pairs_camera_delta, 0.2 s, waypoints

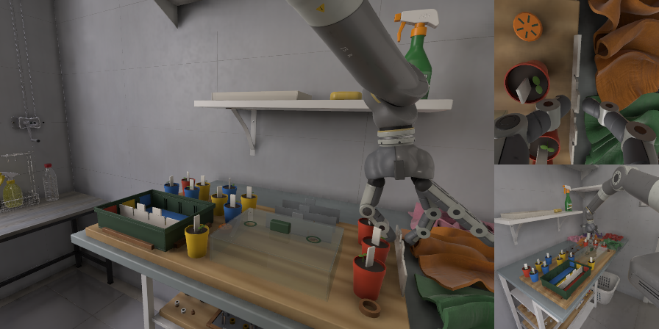R 302 134 489, 12 99 12, 88 -5 -47, 13, tips 0 -20 176, 30 125 157, 0 17 178, -30 125 157. Base. Camera 294, 3 -98 -19

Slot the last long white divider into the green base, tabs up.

position x=+0 y=+1 z=+0 grip=-8 thumb thumb_x=+0 thumb_y=+5 thumb_z=+0 index index_x=+0 index_y=-1 index_z=+0 middle middle_x=+0 middle_y=-4 middle_z=+0 ring ring_x=+0 ring_y=-1 ring_z=+0 | base forward=+0 left=+0 turn_left=+0.0
